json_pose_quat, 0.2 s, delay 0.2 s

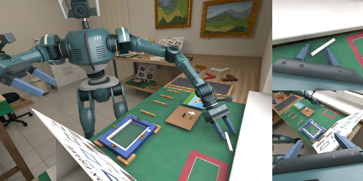R 548 -105 342, 3 74 -67, 100 2 7, 110. L 621 553 33, 68 17 -71, 24 -97 1, 54. Base. Camera 1020 106 496, -90 15 -42, 20 98 -9
{"right": {"position": [0.548, -0.105, 0.342], "rotation": [0.267, -0.628, -0.663, -0.309], "gripper": 0.110}, "left": {"position": [0.621, 0.553, 0.033], "rotation": [0.043, -0.918, -0.114, -0.376], "gripper": 0.054}, "base": [0.000, 0.000, 0.000]}

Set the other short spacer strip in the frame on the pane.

{"left": {"position": [0.621, 0.553, 0.026]}}
